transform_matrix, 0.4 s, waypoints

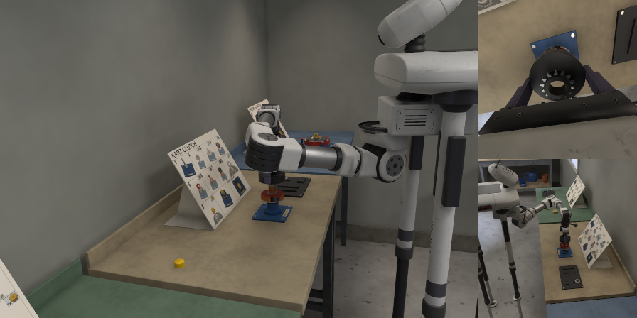R 571 -208 147, -1 0 -100, -20 -98 0, 95. Base. Camera 468 1145 584, 15 -95 -26, -99 -15 -4
matrix: 0.979 -0.202 -0.005 0.571 -0.202 -0.979 -0.004 -0.208 -0.004 0.004 -1.000 0.147; gripper: 0.095
base: 0.000 0.000 0.000

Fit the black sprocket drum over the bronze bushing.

matrix: 0.979 -0.202 -0.004 0.570 -0.202 -0.979 -0.005 -0.208 -0.003 0.006 -1.000 0.112; gripper: 0.080
